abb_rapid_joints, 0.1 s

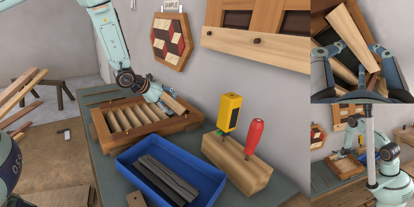R joints -15 52 106 23 -37 49, 635 125 843, 79 -1 -62, 30 -86 40, 69, tips 0 -51 147, 22 13 151, -45 24 147. Torso joints 303. Base. Camera 268 -468 1207, 39 79 -47, 90 -44 0
MoveAbsJ [-15.3,52.2,105.9,22.8,-37.1,49.4], vmax, fine, tool0;
g_MoveTo 69.1;
Set_thumb [0.0,-50.8,146.7];
Set_index [22.3,12.9,151.1];
Set_middle [-45.1,23.9,146.6];
Set_torso [303.4];
Set_base [0.0,0.0,0.0];

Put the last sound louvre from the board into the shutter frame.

MoveAbsJ [-15.4,52.5,106.1,22.6,-37.5,49.1], vmax, fine, tool0;
g_MoveTo 54.1;
Set_thumb [0.0,-49.1,146.7];
Set_index [14.1,7.8,148.4];
Set_middle [-42.1,25.7,146.6];
